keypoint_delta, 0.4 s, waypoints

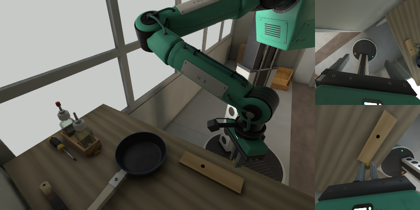R 217 427 298, -1 100 1, -10 -1 99, 15. L 651 82 427, 0 100 0, -98 0 -19, 110. Base. Camera 542, -3 57 82, 100 6 0

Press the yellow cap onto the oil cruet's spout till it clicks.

R376414535500499515503499486 L500500500 B500500500
